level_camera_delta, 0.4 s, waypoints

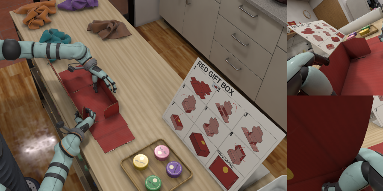R -244 999 828, -37 24 90, 93 1 38, 25, tips 13 21 105, 18 57 105, 4 60 105. L -169 1014 959, 18 87 -45, -85 37 38, 77, tips 12 4 103, 17 -81 106, 4 -90 105. Base. Camera 1897, 0 74 68, 100 0 0

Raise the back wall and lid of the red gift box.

R458499475500500500489t500510498i500496499m500498500 L460498468500501499502t500502499i501501500m500500500 B500500500
